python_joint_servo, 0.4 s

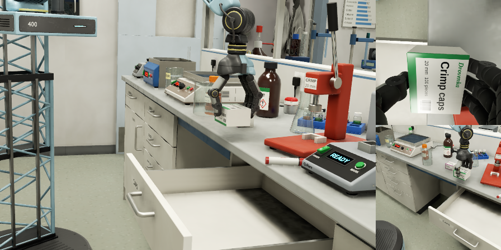R joints -19 64 -5 69 6 47 -46, 863 236 1027, 1 0 -100, 52 86 1, 76, tips 0 -53 176, 30 47 178, 0 47 178, -30 47 178. Torso joints 768. Camera 1707 -970 1269, -64 74 -20, 75 66 5
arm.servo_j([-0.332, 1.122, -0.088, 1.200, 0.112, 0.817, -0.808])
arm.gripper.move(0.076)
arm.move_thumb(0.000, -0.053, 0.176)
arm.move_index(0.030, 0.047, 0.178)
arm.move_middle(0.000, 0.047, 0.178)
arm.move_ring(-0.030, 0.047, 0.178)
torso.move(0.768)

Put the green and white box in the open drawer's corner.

arm.servo_j([-0.221, 1.025, -0.069, 1.425, 0.096, 0.694, -0.914])
arm.gripper.move(0.061)
arm.move_thumb(0.000, -0.044, 0.176)
arm.move_index(0.030, 0.042, 0.178)
arm.move_middle(0.000, 0.042, 0.178)
arm.move_ring(-0.030, 0.042, 0.178)
